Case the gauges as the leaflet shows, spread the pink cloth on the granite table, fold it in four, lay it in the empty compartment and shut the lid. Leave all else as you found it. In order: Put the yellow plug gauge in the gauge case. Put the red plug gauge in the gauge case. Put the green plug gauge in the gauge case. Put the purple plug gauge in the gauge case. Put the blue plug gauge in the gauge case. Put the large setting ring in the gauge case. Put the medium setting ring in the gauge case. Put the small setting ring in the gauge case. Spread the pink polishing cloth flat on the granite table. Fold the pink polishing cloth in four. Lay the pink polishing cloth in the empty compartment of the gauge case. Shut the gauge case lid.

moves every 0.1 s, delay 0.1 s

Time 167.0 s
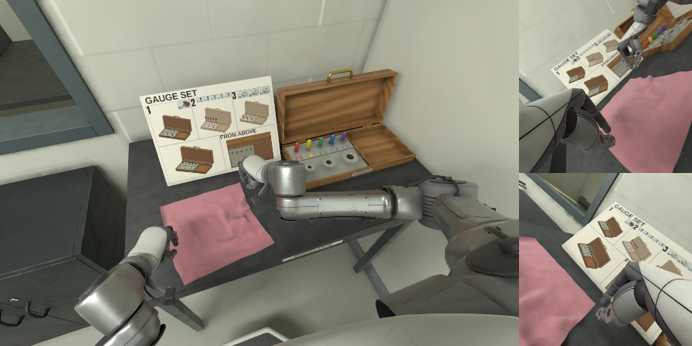C551 R489656368482596522440472575000t517539635i517562636m507547581r489544572e599612317 L446655311501596529495529404000t517461635i517439636m507453580r489456571e392635204 E482550

R483521509504499504500 L517522480505502499500e518501467
R492522504503500502500 L508522490503501499500e511501481
R497517501 L503517496e506500491
R499509503 L500510498e502499496
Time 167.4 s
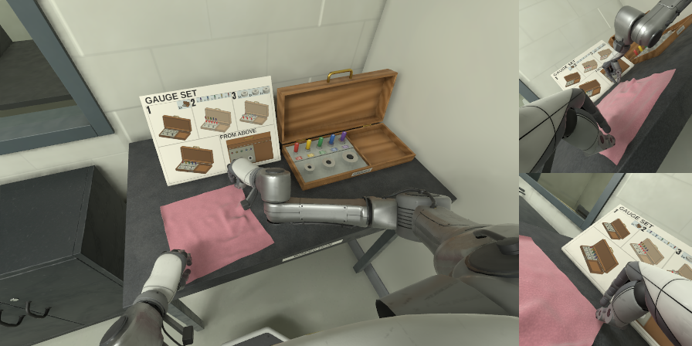C550 R480664374477593529441463572000t517539635i517562636m507547581r489544572e590620315 L454663303502593537493537407000t517461635i517439636m507453580r489456571e401636189 E482550

R498505507 L498504498
R496504511 L497503498
R496503512t499495501 L497502498t499504501
R497498509t498490502i499503500 L497497498t499508501i500497500
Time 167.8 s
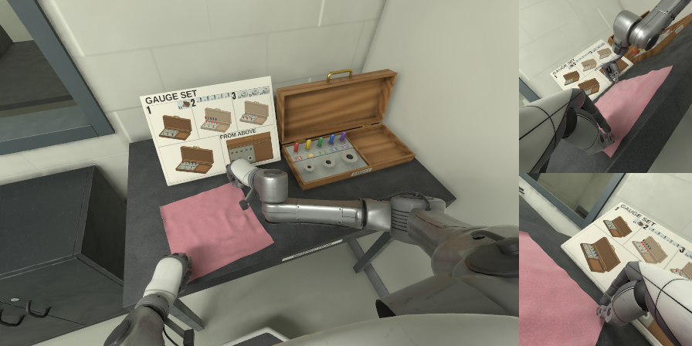C550 R478666377476593529441462571000t517544633i517562636m507547581r489544572e588621315 L453666302503593538493538408000t517457634i517439636m507453580r489456571e401636188 E482550

R500489503499500500500t497484502i499507500 L497488499499500501500t497514501i499494500
R509482494498499498500t497480501i499510500e513483511 L491481505497498501500t497517500i499490499
R522480483496498496500i500511500e525474511 L480481514494495500500i499489500
R532484475493497494500t499492499i500511500e533470508 L471485520491493500500t499508500i500488500
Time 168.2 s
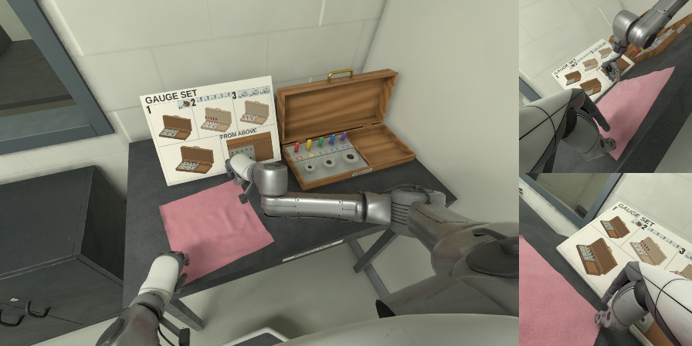C551 R480662378477593528440464572012t515530635i517568636m507547581r489544572e590617318 L451661302502593536494536407010t515469634i517433636m507453580r489456571e399635189 E482550

R536489472492497493500i500509500e534469505 L466490523489492500500t499505500i500491500
R537493471491497492500 L465493525489491500500
R536494472491497492500 L465494524489491500500
R531494475492497493500 L471494520491493500500
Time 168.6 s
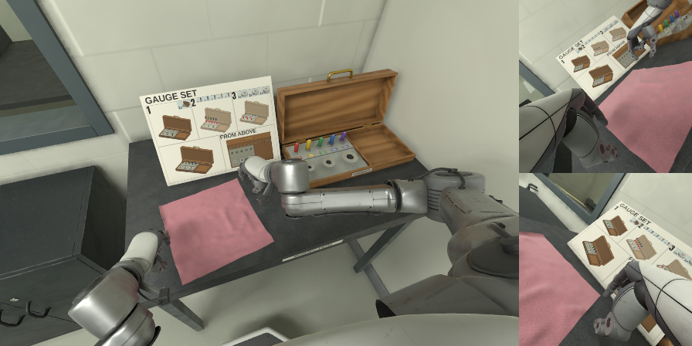C551 R494657366485598517434478572025t514522634i517579636m507547581r489544572e604605319 L437657312500598521506521402024t514478634i516421635m507453580r489456571e390634205 E482550

R523495481494497495500 L479495514493495500500
R514497488 L487497508496496501500
R506499495498499498500 L494498503
R502499498
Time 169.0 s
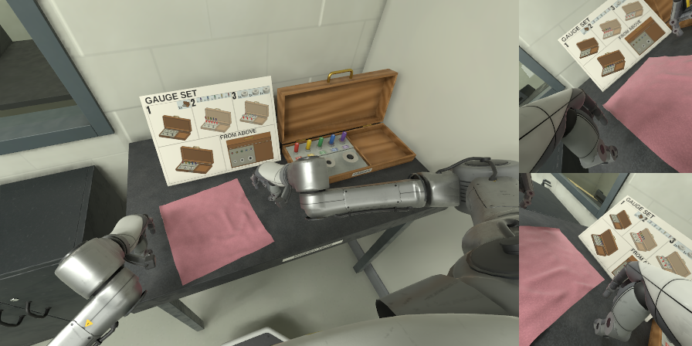C551 R505656358492599508431488571026t514522634i517580636m507547581r489544572e613597318 L427656318499599510514510402025t514478634i516421635m507453580r489456571e386632216 E482550

hold
hold
Lt500501500i500498500
Lt499508501i501490502m499499512r500501506
Lt497519501i504482502m498490533r499500526
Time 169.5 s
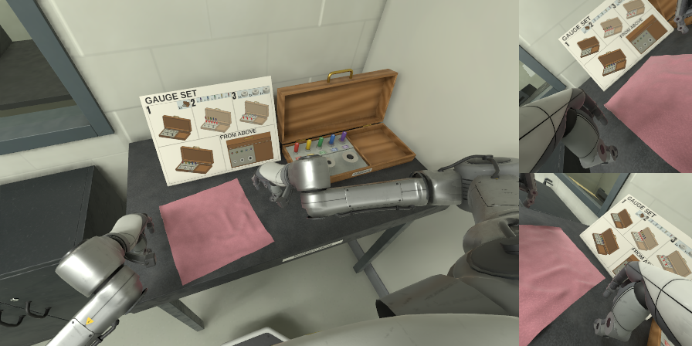C551 R505656358493599507430490571026t514522634i517580636m507547581r489544572e613596319 L426656319498599510514511402026t514478634i516420635m507453580r489456571e386632216 E482550

Lt496527500i505473500m498460550r498471554
Lt496524498i506477498m500444542r498441553
Li505486498m501452520r500440532
Lm501473503r501461507
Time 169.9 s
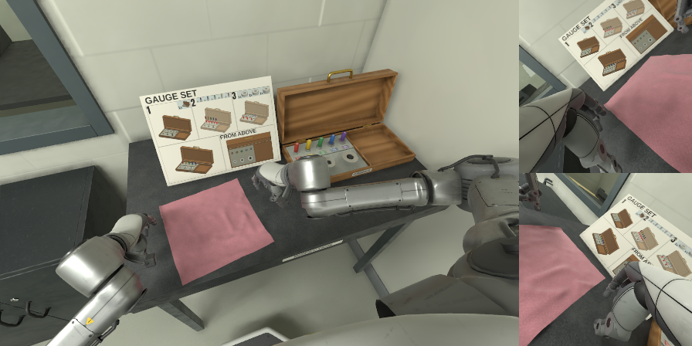C551 R505656358493599507430490571026t514522634i517580636m507547581r489544572e613596319 L426656319498599510514511402083t509505635i521392636m505419632r487432625e386632216 E482550

Lm501486499r501480498
hold
hold
Rt500498500i500502500m500500501
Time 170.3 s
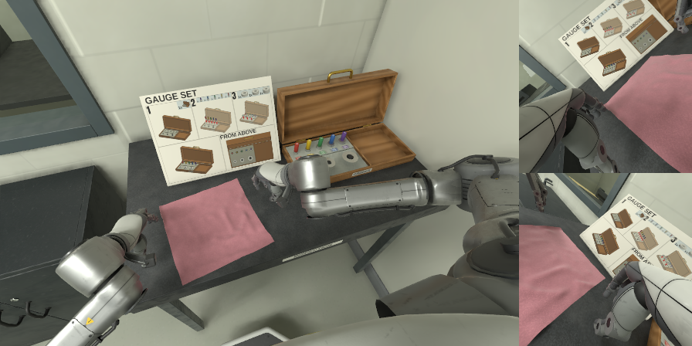C551 R505656358493599507430490571026t514522634i517580636m507547581r489544572e613596319 L426656319498599510514511402104t509510633i525388635m506389635r488389631e386632216 E482550

Rt498490502i501512502m499499514r500498508
Rt496479501i503519501m498515538r499505534
Rt496473499i505523500m499549550r498531555
Rt497478498i506519498m499562538r496559550
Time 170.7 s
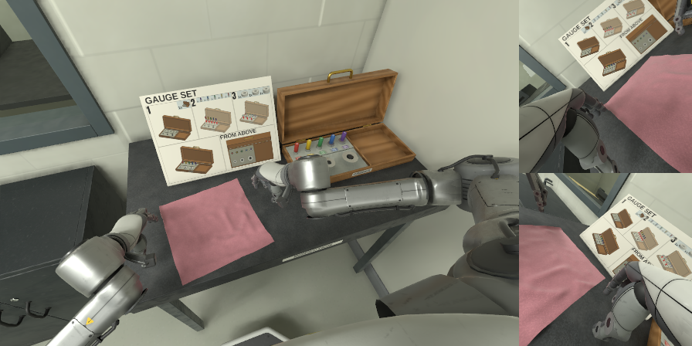C551 R505656358493599507430490571042t512512636i518592637m506547598r490541584e613596319 L426656319498599510514511402104t509510633i525388635m507388635r488387631e386632216 E482550

Ri505513498m501542517r497559525
Rm501523501r502541504
Rm501509499r503519498
Rt500502500i501499500m501501499r503502499 Lt500498501i500502501m500501500r500502500
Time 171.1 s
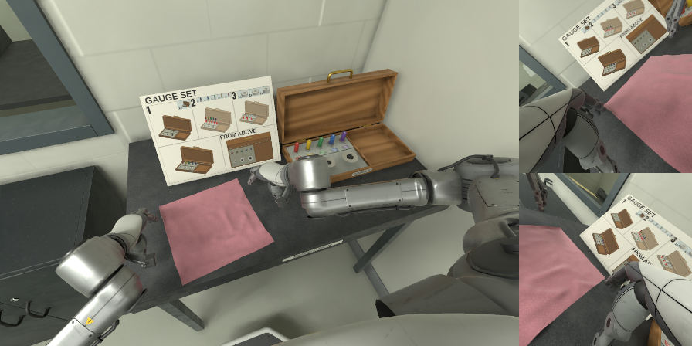C551 R505656358493599507430490571102t509490633i524612635m506606636r486605632e613596319 L426656319498599510514511402104t509510633i525388635m507388635r488387631e386632216 E482550

R497500498500502500500t501506501i501496501m501493500r501493499 L502500500500499499500t501494501i500507501m500505500r500505500
R494501497499504500500t501509500i500493500m500489500r500489500 L504501502499497499500t501491500i500510500m500508500r500508500
R493502496499505500500t502510500i500491500m500489500r500489500 L506502503499496499500t502490500i500511500m500510500r500510500
R493502496499505500500t502510500i500490500m500489500r500489500 L507502503500496499500t501493500i500509499m500511500r500511500
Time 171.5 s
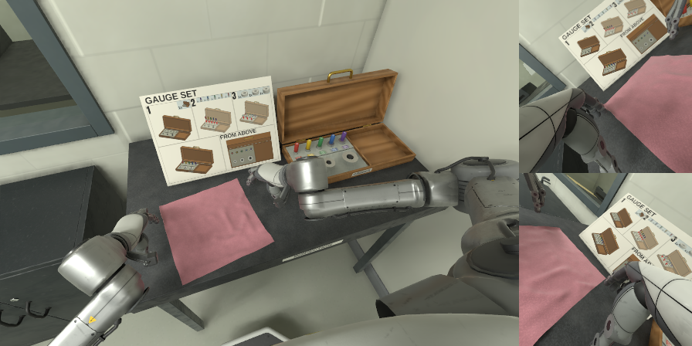C551 R504656357493600507432490573093t510496634i525608636m507603635r489604631e611597319 L427656319499600510517510402096t509506634i525395636m507392635r488392631e388633217 E482550

R492502496499505500500t502510500i500490500m500489500r500489500 L506502503499495499500i500510500m500511500r500511500e508505509
R492502496499505500500t502510500i500489500m500489500r500490500 L507502503499495498500t500498498i500510500m500511500r500511500e508505510
R491503495498505500500t502511500i500489500m500495500r500495500 L507502504499495498500t501495499i500511500m500511500r500510500
R490503494498506501500t501505500i500490500m500495500r500495500 L508503504499494498500t501491500i500505500m500510500r500505500
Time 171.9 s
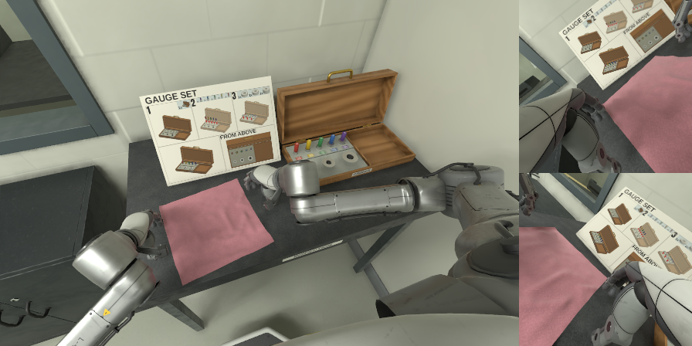C551 R501657356493600505438492578067t512509634i525594636m506589635r489590631e607602319 L430657321500600508524508403075t511498634i525408635m507406635r488406631e392636220 E482550

R489503494498506501500t501504500i500496500m500497500r500496500e486510503 L508503504499494498500t502490500i500505500m500505500r500505500
R489503494498506500500t501503500i500496500m500497500r500497500 L509503504499494498500t502489500m500503500r500504500
R490503495499506500500t500504500m500499500 L508503504499494499500t500495500i500504500
R491504495499506500500t500499500i500499500 L507504504500495499500t500500501i501500500m500501500r500500501
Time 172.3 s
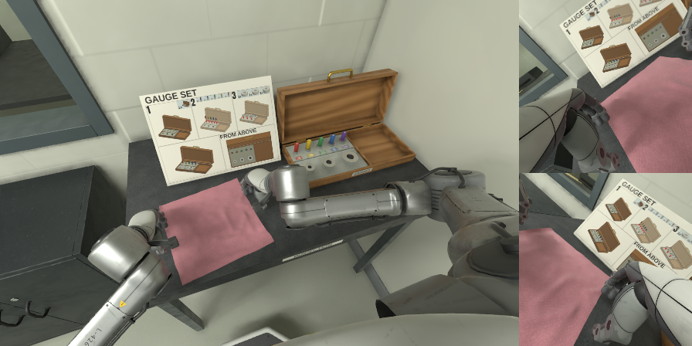C551 R496659354493600502446494584054t513515634i525586636m506585635r489585631e602606320 L434659323503600507533505406055t513487634i524415635m506415635r488414631e398639224 E482550

R492505496499505500500t500500501i500499500 L506504503500496499500t500499500i501500500r500501500
R493505496499504500500t500501500 L505505502499496499500t500494500i500503500m500501500
R494505496499503500500 L505505502499497499500t500499500i499500500m500500501r500501500
R494505496499503500500 L505505502500497499500t500499500i500499500m500499500
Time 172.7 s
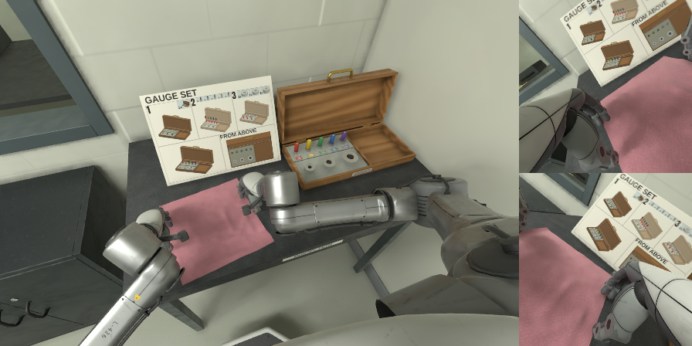C551 R492661352493600501453495588051t513516634i525584636m506584635r489585631e597611319 L437661325504600506539504408051t513483634i525417635m506416635r488415631e403641226 E482550

R495505497499503500500 L504506501500497499500i500498500m500500499
R497505498499502500500 L502506500m500501500
R499505499 L501505499500499500500
R499505499 L501505499
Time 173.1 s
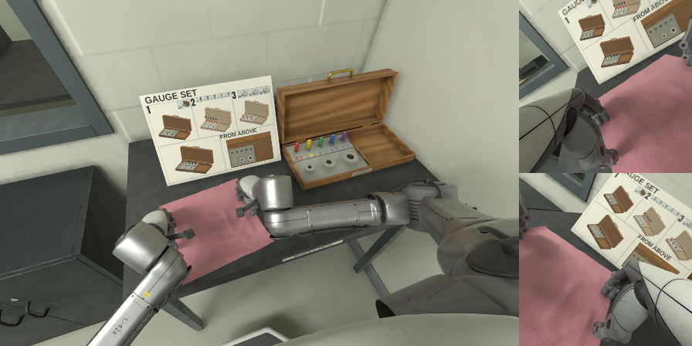C551 R490664351493600500456497590050t513518634i525583636m506584635r489585631e594614318 L438664326505600505543503410050t513482634i525416635m506416635r488415632e406642227 E482550

R500505498 L501505499
R500506498i500499500m500499500r500499500 L500505500t500499500i500501500m500501500r500501500
R500504499t501503501i500495500m500496500r500496500 L500504499t501496500i500504500m500505500r500505500
R500504499500501500500t501504501i500494500m500495500r500495500 Li500505500m500506500
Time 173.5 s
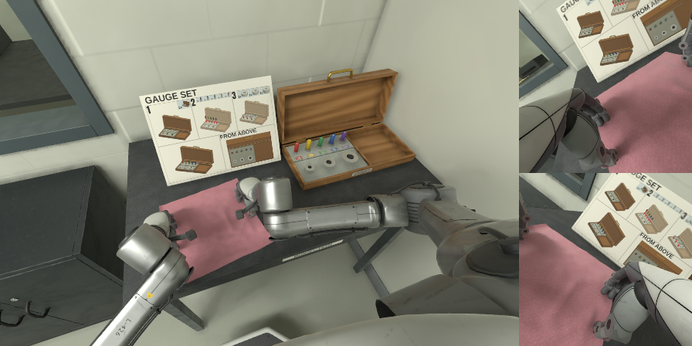C550 R490666351493600500456497590049t513519634i525583636m506584635r489584631e593615318 L439666326505600505543503410050t513483634i525416635m506417636r488415632e406643226 E482550

Ri500494500m500495500r500495500 Lt501496500i500505500r500505500
R500505500501500500500t501504500i500494500m500495500r500495500 Lt501496500i500505500m500505500r500506500
Rt501505500i500494500m500495500r500495500 L499503500501500500500i500505500m500505500r500506500
Ri500494500m500495500r500495500 Lt501496500i500505500m500505500r500506500
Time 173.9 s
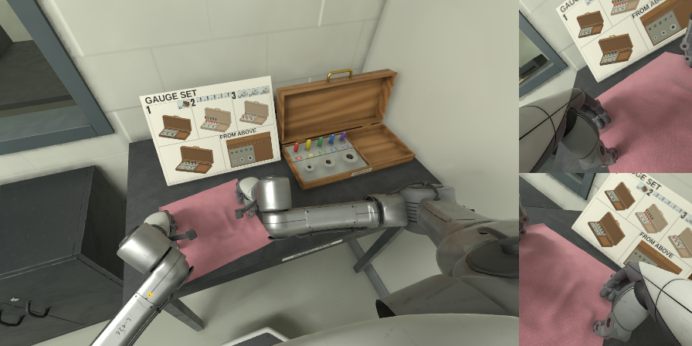C550 R490666352493600499456498590041t514520634i525576636m506578635r489578631e593615318 L438666326505600505543502410042t514480634i525422635m506423635r489422632e406643227 E482550

R500505500502500501500t500501500i500494500m500495500r500495500 Lt501496500i500505500m500505500r500506500
Ri500494500m500495500r500495500 Lt501496500i500505500m500505500r500506500
Ri500494500m500495500r500495500 L500503500502500501500t501496500i500505500m500505500r500506500
Ri500494500m500495500r500495500 Lt501495500i500505500m500505500r500506500
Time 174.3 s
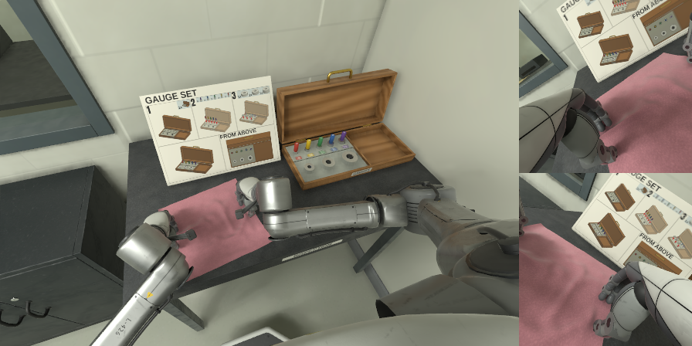C550 R490666352492600500456497590033t514521634i525568636m506572635r489572631e593615318 L438666326505600506543503410033t514478634i525429635m506430635r489430632e406643227 E482550

R500505499502501501500i500494500m500495500r500495500 L499504499i500505500m500505500r500506500
Ri500493500m500495500r500495500 Lt501496501i500505500m500505500r500506500
R500505499502500501500i500493499m500495500r500495500 L499504499502500501500t501496501i500505500m500505500r500506500
R500505499503500501500i500493499m500495500r500495500 Lt501495500i500505500m500505500r500506500
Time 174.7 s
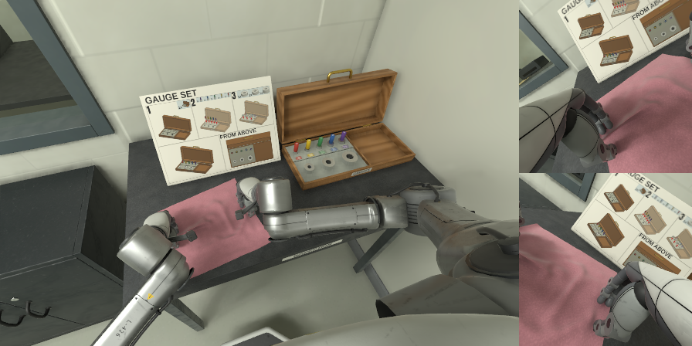C550 R490666352492600501457496590026t514521634i525561636m506566635r489566631e593616318 L438666326505600507543504410023t514475634i525435635m506436635r489437632e406643226 E482550

Ri500494499m500495500r500495500 Lt501493500i500505500m500505500r500506500
Ri500495500m500495500r500495500 Lt501493500i500505500m500505500r500506499
Rm500495500r500495500 L499504500502500500500t501494500i500506500m500505500r500506499
Rm500495500r500495500 Lt501494500i500506500m500505500
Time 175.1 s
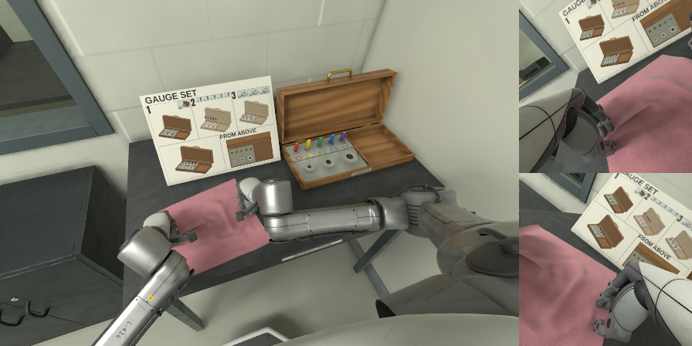C550 R490666352491600502456494590019t514521634i525553635m506559635r489560632e593616317 L438666327504600508543505410012t515469634i525441636m506442636r489445632e406643226 E482550

Rm500495500r500494500 Lt501494500i500506499m500506500r500502500
Rm500495500r500495500 Li500505499
Rt501513499i499497499m500498499 Lt501495500
Rt503525495i498492496m500496497 Lt501495500
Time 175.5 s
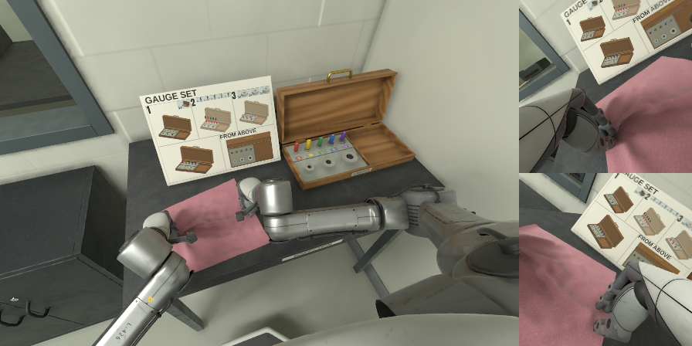C550 R490666352491600502456494590015t514521634i524550634m506553636r489553632e593616317 L438666327504599510543507410000t516463634i525448635m507448636r489448631e406643225 E482550

Rt504534491i496487494m499494496 Lt501494500
Rt502527492m499493497 Lt500496499i500501500m500502499
Rt502523492 Lt502485495i498506497m499505497
Rt501519493m500494498 Lt503475490i496512495m499508496
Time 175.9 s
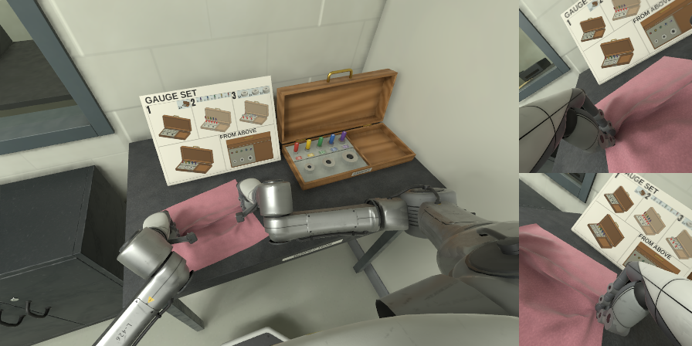C550 R490666352491600503457494590000t517539631i524545632m506549633r489552632e594617316 L438665327504599510543507410000t517461635i525450635m507447636r489448631e406643225 E482550

Rt501519493 Lt504470487i496513494m499510495
Rt501520493m500495498 Lt503471487
Rt502520492 Lt503471487i497513493
Rt502521492 Lt503471487i497514493
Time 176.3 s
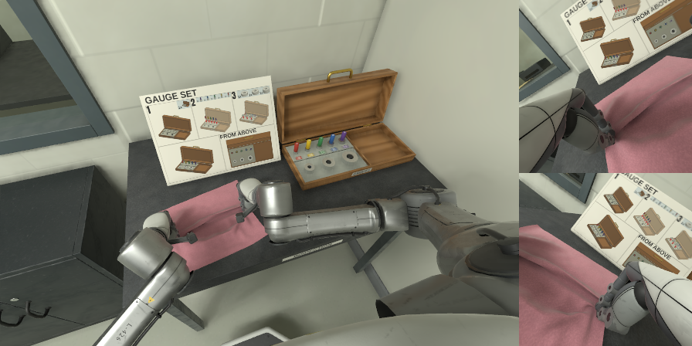C550 R490666352491600504457493590000t517539632i524547633m506548633r489552632e594617316 L438666327504599510543507410000t517459634i523451634m506447636r489448631e406643225 E482550

Rt502521492 Lt503471487
Rt502521492 Lt503471487
Rt502521492 Lt503472488i496513494
Rt502521491 Lt503472488
Rt502521491 Lt503472488
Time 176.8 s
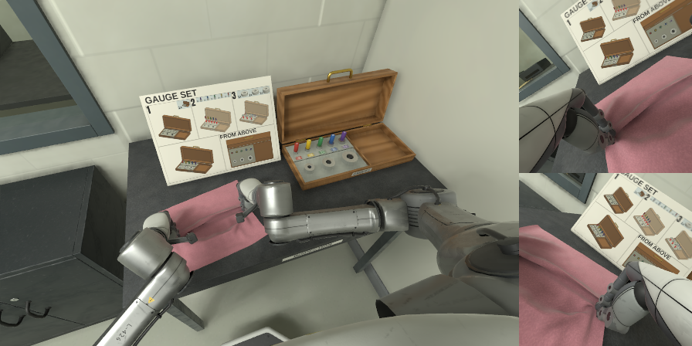C550 R490666352491600504457493590000t517540632i524547633m506548634r489552632e594617316 L438666327504599510543507410000t517459634i524451634m506447636r489448631e406643225 E482550

Rt502521491 Lt503471488
R500498501t502521491 L499499501499500501500t503471487
R499489504501501499500t502520491e497494507 L499490505499500502500t503471487
R497478507503502498500t501519492e494491512 L498479510500501503500t503471488
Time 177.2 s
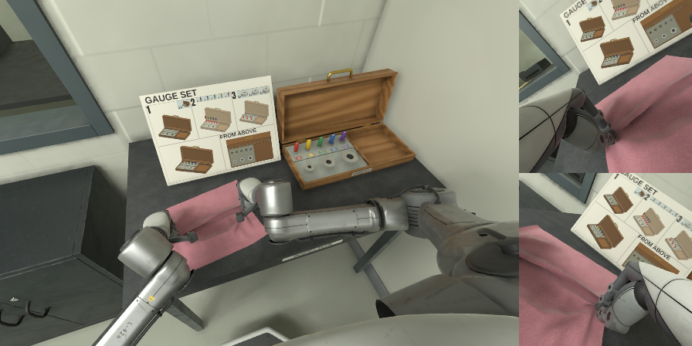C550 R490665352491600504457493590000t517541632i525548634m506546633r489552632e594617316 L438665327503600509543507410000t517459634i524451634m506447636r489449631e406643225 E482550

R496469508504502498500t501519492e491490515 L498470513501502504500t503471487e494493527
R496469507503502498500t501519492e490491514 L498470512500502504500t503471487
R497474506503502498500t501519492e490491513 L498475510500501503500t503471487
R498483504502501498500t501519493i497491495m500501499r500504500e492494509 L499483507500501502500t503471487
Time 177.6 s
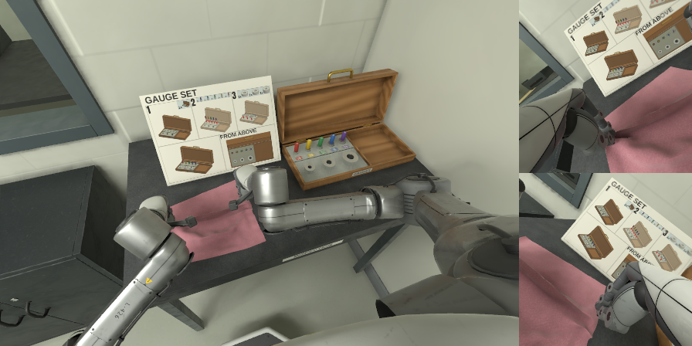C551 R489653355494599508460490591000t517541632i525548634m506546633r489552632e591613321 L437653332498600509540509409000t517459634i524451634m506447636r489449631e405641235 E482550

R499492501t501519493i497491495e495497504 Lt503471487
Rt501519492i498490494 L500498499500500501500t503471487
Rt503516493i503492495m500501499 Lt503471487
Rt502508497i504497498m501503501 Lt503471487
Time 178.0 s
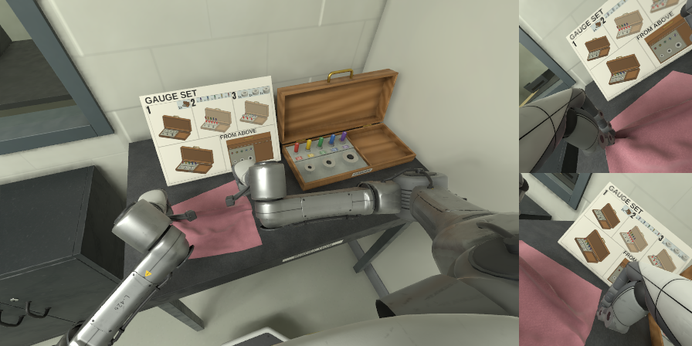C551 R488650356496599510460489591000t517540632i519550634m506547632r489555632e589611323 L437651333496599509540510409000t517459634i524451634m506447636r489449631e405640239 E482550

Rt500500499i503501499m501505502 Lt503471487
R500501498t499494501i501505501m501508503r500504500 Lt503471487
R501504497499501500500t497485502i502518503m501519503r500514501 Lt503471487
R501506496498501501500t496478502i504530503m500527502r500525500 Lt503471487
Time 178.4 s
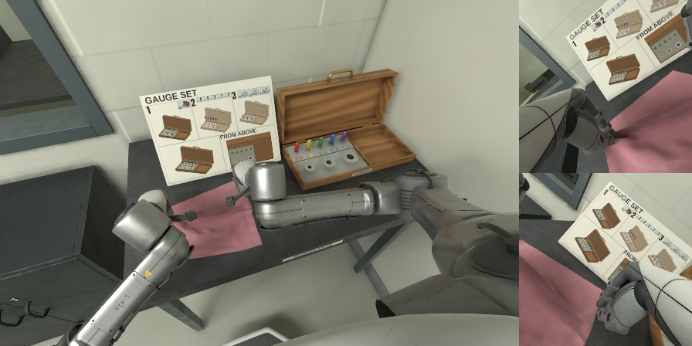C551 R488651356496599509460490591000t517539632i524554634m507554634r489558632e589611323 L437651333496599509540510409000t517459634i524451634m506447636r489449631e405640239 E482550

R501506495t497480501i500522500m500526500r500520500 Lt503471487
R501507495498501500500t498488501i499516499 Lt503471487
R501508495498501501500r500507499 Lt503471487
R501509495498501501500 Lt503471487
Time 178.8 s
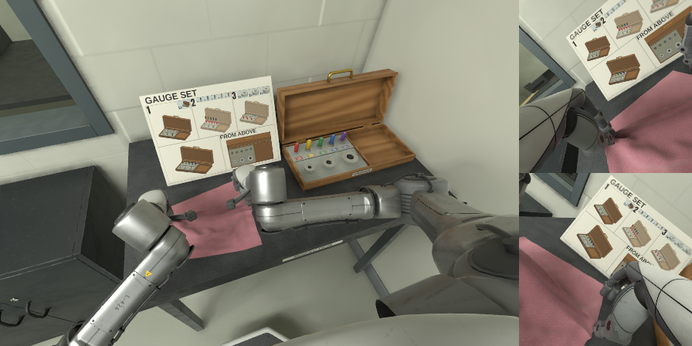C551 R489654354495600506461492592049t513517634i525582636m507583635r489580632e590613321 L437651334496599509540510409000t517459634i524451634m506447636r489449631e405640239 E482550

R502511494497501501500 Lt503471487
R502512493497501501500t500501500r500501500 Lt503471487
R502511493498501501500i500499499 Lt503471487
R501509495498501501500 Lt503471487
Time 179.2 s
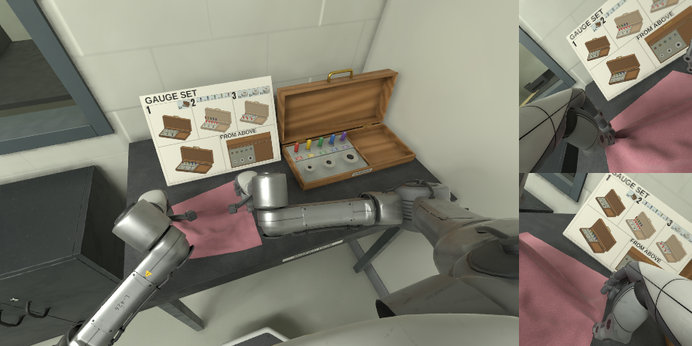C551 R489660352493600503463495593051t513517634i525584636m507583635r489584631e591615319 L437651333496599509540510409000t517459634i524451634m506447636r489449631e405640239 E482550

R500508497 Lt503471487
R500507498e500500500 Lt503471487
R501506498 Lt503471487
R501505498499500500500 Lt503471487
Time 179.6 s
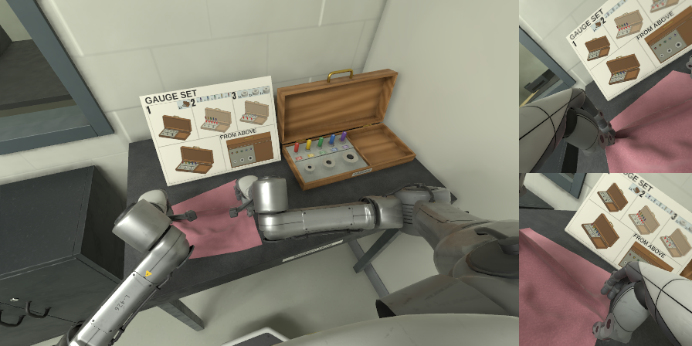C551 R490663351493600501464496593050t513518634i525583635m507583635r489584631e591617317 L437651334496599509540510409000t517459634i524451634m506447636r489449631e405640239 E482550

R500506497 Lt503471487
R500505498 Lt503471487
R500505499 Lt503471487
R500505499 Lt503471487
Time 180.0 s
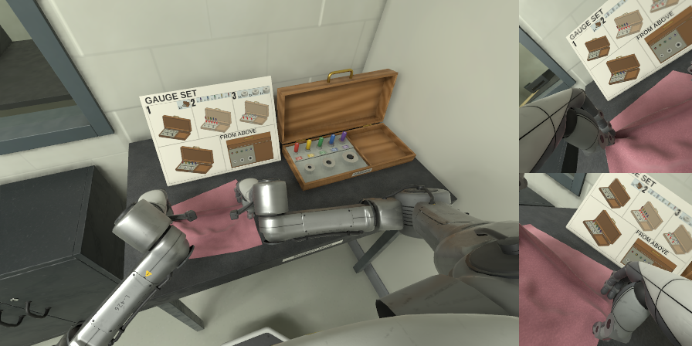C551 R490666350493600500464497593050t513518634i525583635m507583635r489584631e591617316 L437651334496599509540510409000t517459634i524451634m506447636r489449631e405640239 E482550

R500505499t500501500 Lt503471487
R500506499t501504500i500497500m500496500r500496500 Lt503471487
Ri500496500r500495500 Lt503471487
Rm500496500r500495500 Lt503471487
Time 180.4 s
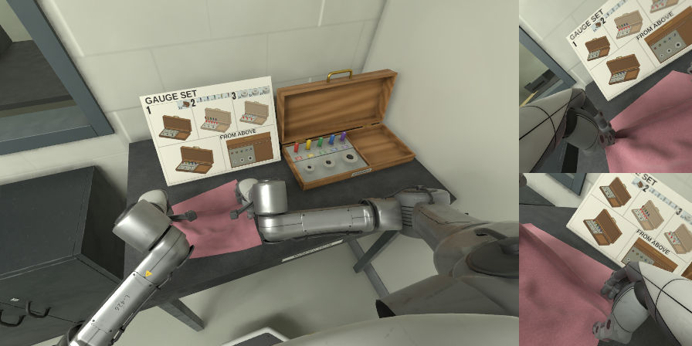C550 R490666351493600499463498593048t513518634i525582635m507582635r489582631e591618317 L437651334496599509540510409000t517459634i524451634m506447636r489449631e404640239 E482550

R500506499502500501500t501504500i500496500m500496500r500495500 Lt503471487
Rm500496500r500495500 Lt503471487
Ri500497500m500496500r500495500 Lt503471487
Rt501504501i500497501m500496501r500495500 Lt503471487
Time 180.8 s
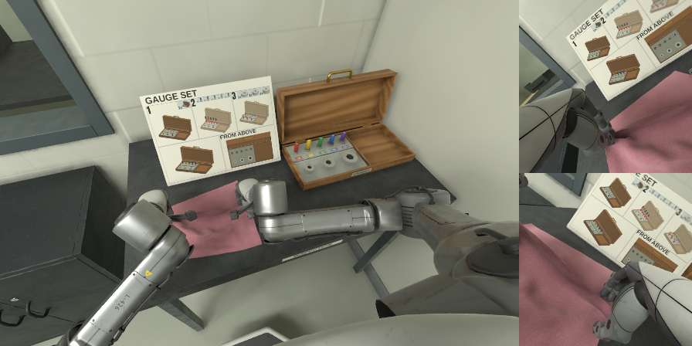C550 R489666351493600500463498593042t513518634i525577635m507577635r489576631e591618317 L437651334496599509540510409000t517459634i524451634m506447636r489449631e404640239 E482550

Rt501505501i500497501m500496501r500495500 Lt503471487
R500506499502501501500i500496500m500495500r500495500 Lt503471487
Rt501506500i500494500m500494500r500495500 Lt503471487
R501506499503500501500t500502500i500494500m500494500r500495500 Lt503471487
